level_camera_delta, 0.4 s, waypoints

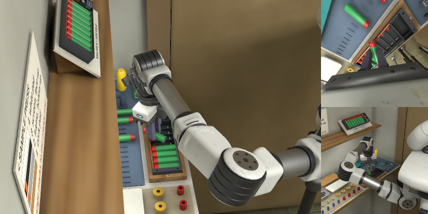R -18 960 934, 5 100 0, 51 -2 86, 17. Camera 1021, 0 68 73, 100 0 0

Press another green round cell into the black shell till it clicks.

R520507502497433495492
